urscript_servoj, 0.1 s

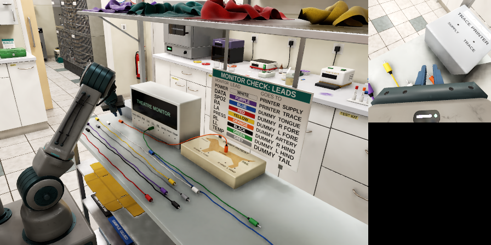R joints -3 36 57 97 -59 34 23, 528 439 902, 42 42 -81, 85 -49 19, 16. Torso joints 354. Base. Camera -21 -827 1437, 56 72 -40, 79 -61 1
servoj([-0.0491, 0.6283, 0.9937, 1.6962, -1.0221, 0.5955, 0.4071])
rq_move(218)
set_torso([0.354])
set_base([0.000, 0.000, 0.0000])

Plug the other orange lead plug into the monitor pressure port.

servoj([0.0729, 0.7425, 1.1548, 1.6665, -0.9032, 0.6393, 0.2137])
rq_move(235)
set_base([0.000, 0.000, -0.0002])
